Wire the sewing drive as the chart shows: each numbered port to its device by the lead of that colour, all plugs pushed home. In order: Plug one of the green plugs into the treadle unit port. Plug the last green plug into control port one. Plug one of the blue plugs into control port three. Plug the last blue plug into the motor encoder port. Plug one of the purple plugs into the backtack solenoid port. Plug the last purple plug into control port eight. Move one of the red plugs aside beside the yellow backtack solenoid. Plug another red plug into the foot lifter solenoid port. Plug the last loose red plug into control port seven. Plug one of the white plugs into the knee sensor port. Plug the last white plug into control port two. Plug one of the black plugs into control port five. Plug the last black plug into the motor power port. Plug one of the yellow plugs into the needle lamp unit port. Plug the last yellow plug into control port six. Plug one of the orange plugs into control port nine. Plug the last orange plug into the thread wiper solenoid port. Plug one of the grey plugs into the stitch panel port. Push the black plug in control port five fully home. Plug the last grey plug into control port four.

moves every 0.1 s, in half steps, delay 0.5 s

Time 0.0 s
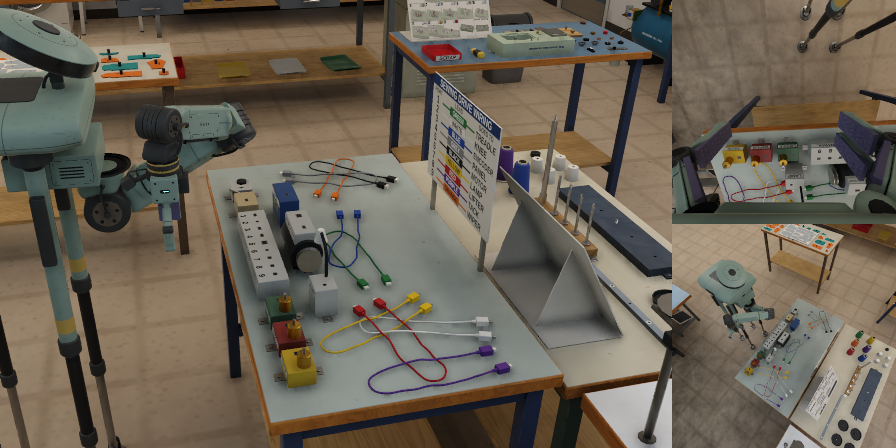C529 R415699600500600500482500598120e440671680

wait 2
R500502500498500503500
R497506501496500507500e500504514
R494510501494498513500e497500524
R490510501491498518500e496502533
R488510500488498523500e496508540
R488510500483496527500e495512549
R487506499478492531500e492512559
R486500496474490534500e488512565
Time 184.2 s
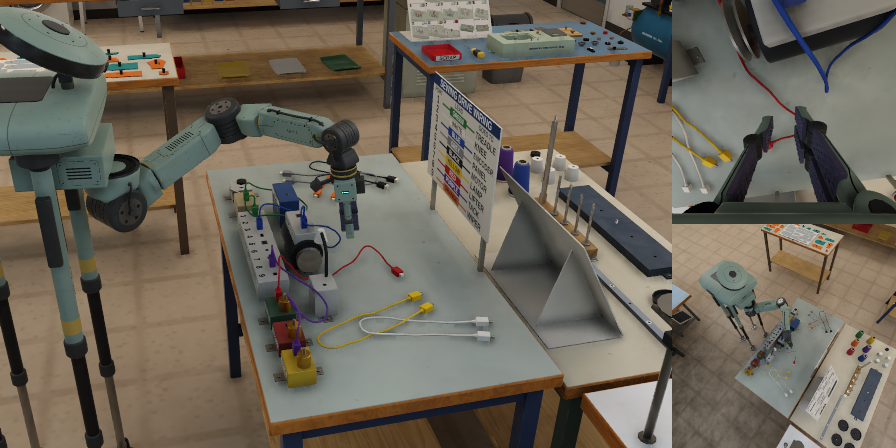C529 R511735673511599499502500600027e431685726

R571566485499502467500e512538503
R544560490499502478500
R518536497500500488500
R506516499
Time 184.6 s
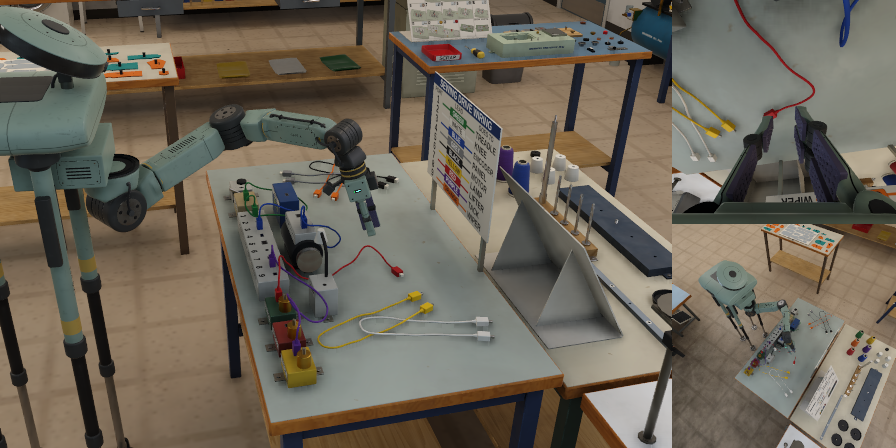C529 R526732670532595499503500600027e434689724

hold
hold
hold
hold
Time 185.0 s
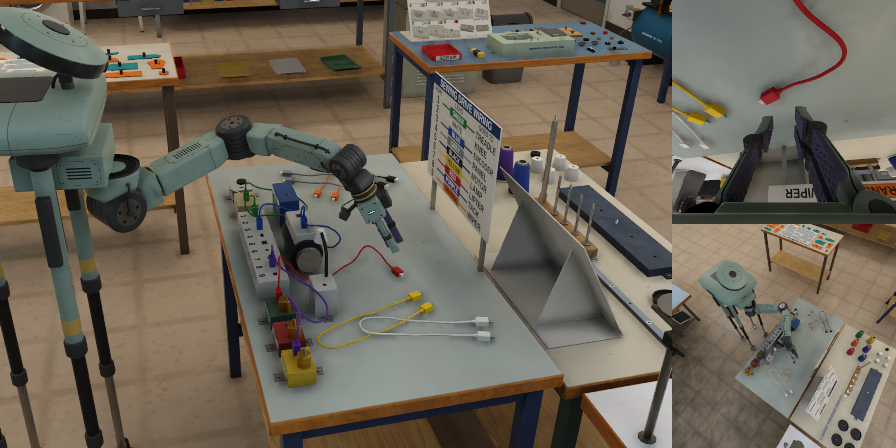C529 R539743668549587498503500600027e437696724

hold
hold
R503500499
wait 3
B505500500
B515501500
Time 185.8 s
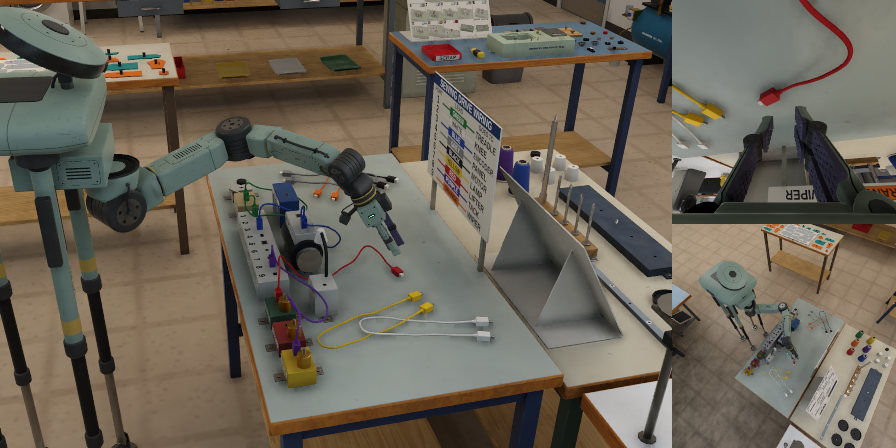C529 R539744668550587499503500600027e437697724

B526503500
B527503500
B518502500
hold
hold
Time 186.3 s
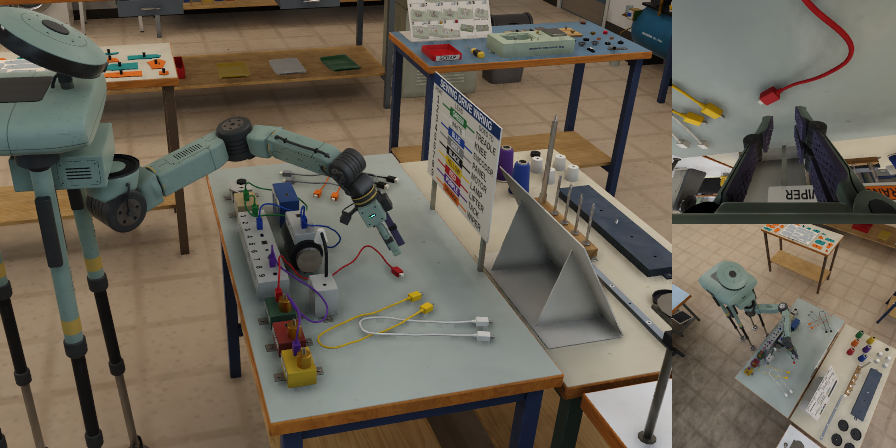C529 R540744668550587499503500600027e438697724

hold
hold
hold
hold
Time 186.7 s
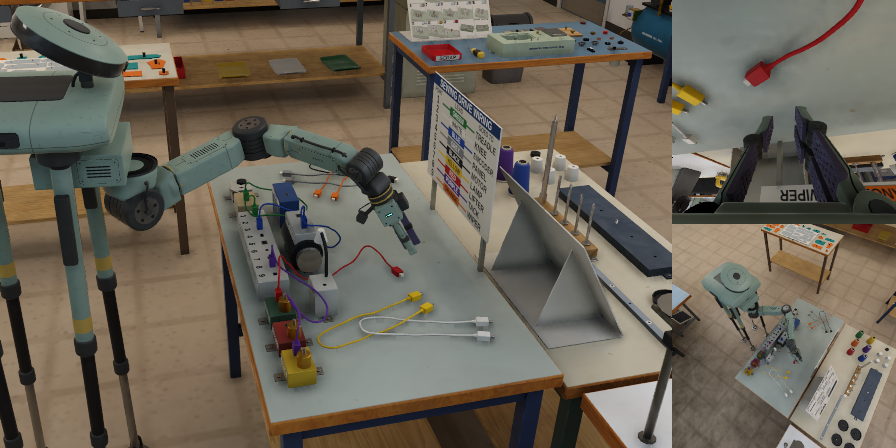C529 R550745670550587499503500600027e448697726

R494498499506512506504
R489498498509524512500
R488496497510528514500
R489498495510530514500
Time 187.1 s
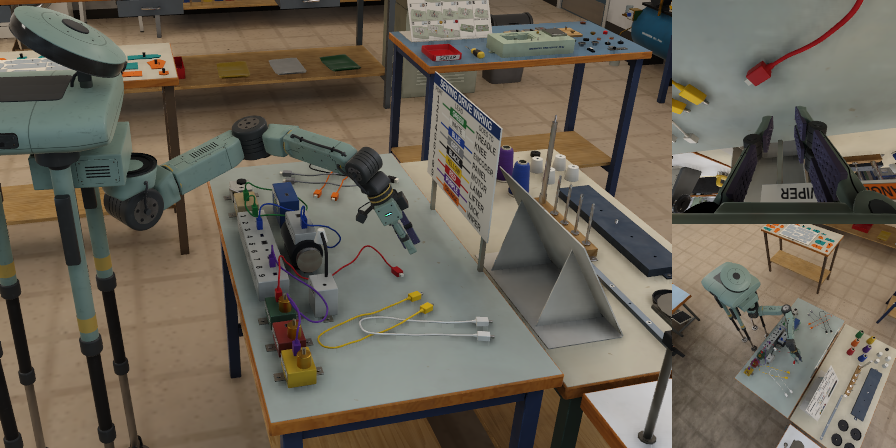C529 R549745670550587499503500600027e447697726

R489498495510530514500
R488498497509530515500
R488498497508530514500e508494486
R489498498507530511500
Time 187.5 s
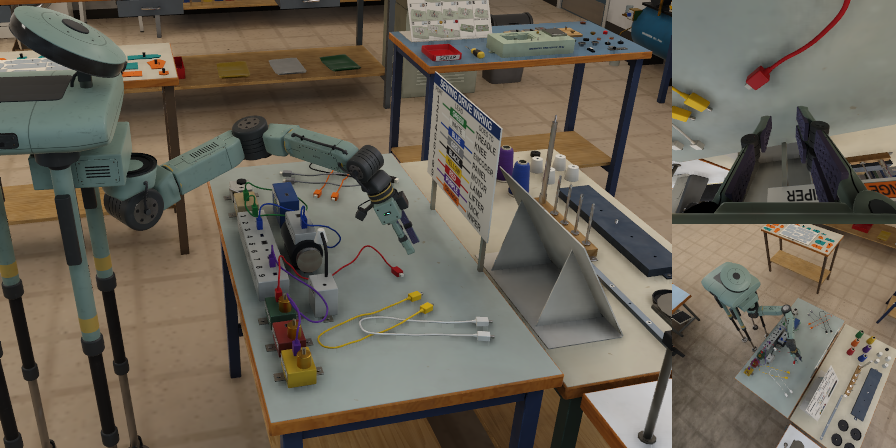C529 R548744670546589497512497599031e448697726

R489496498507530511500
R488496497506532513500
R488498497506530513500
R488498497504530512500
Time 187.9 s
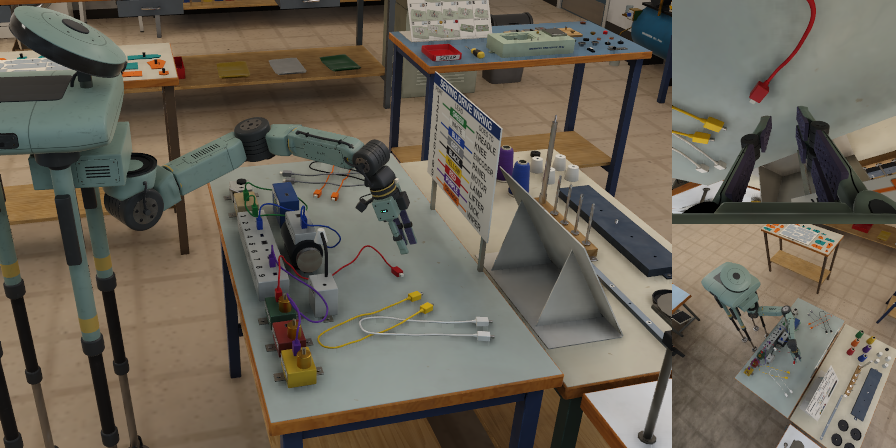C529 R546744669536593495534492594031e450697723

R488498497503532514500
R489498498503532514500e512500481
R489500495503532511500e509498485
R489506498501530510500e507502488
